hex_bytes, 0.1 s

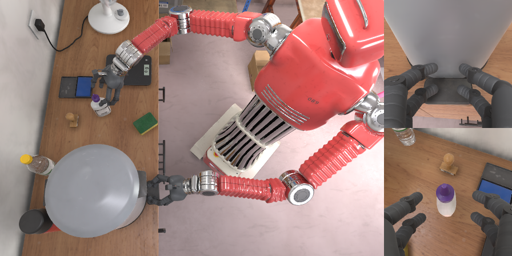R -269 918 457, -55 79 -29, -46 0 89, 72, tips 18 -44 147, 18 44 147, -18 44 147, -18 -44 147. L -45 980 82, -82 56 -8, -9 0 100, 30, tips 18 23 147, 18 -23 147, -18 -23 147, -18 23 147. Camera 1065, 10 94 33, 99 -11 0

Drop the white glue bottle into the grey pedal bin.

7C67F58998008008007898008287F68007D68028007D680280082A8027BD804831800800800C2C800800800800800800800800800800800800
